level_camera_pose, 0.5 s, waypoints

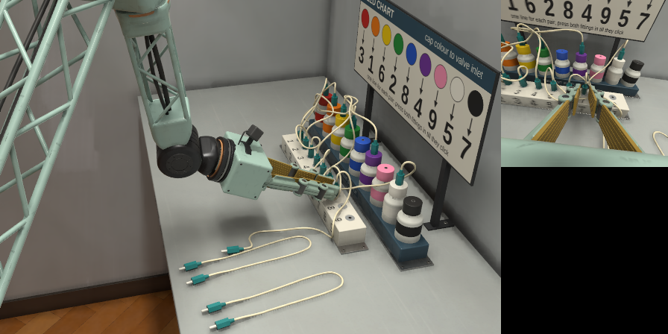R 154 707 1029, 88 42 22, 24 0 -97, 23. Base. Camera 1630, 0 54 84, 100 1 0
R539677507588542522524500403023 B500500500

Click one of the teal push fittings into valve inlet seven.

R535675506589540521523500403022 B501500500
